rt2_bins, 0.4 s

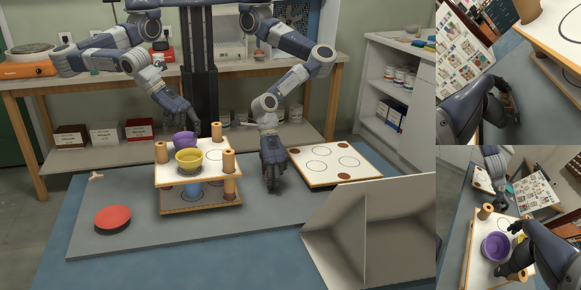R 469 -129 198, 0 0 -100, 50 86 0, 91, tips 15 -6 124, 24 100 125, 6 99 125, -10 41 62, -22 40 56. L 546 130 29, 0 0 -100, -100 0 0, 55, tips 15 -10 125, 23 -80 125, 6 -80 125, -10 -40 62, -21 -40 56. Base. Camera 1399 -163 649, -87 14 -48, 17 98 -3

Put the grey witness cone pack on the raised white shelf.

0 156 95 140 128 128 128 14 128 128 128 128 128 128 128 128 128 128 128 130 129 128 130 125 113 162 128 128 128 147 128 128 128 128 128 128 128 128 128 128 128 126 128 128 126 128 128 128
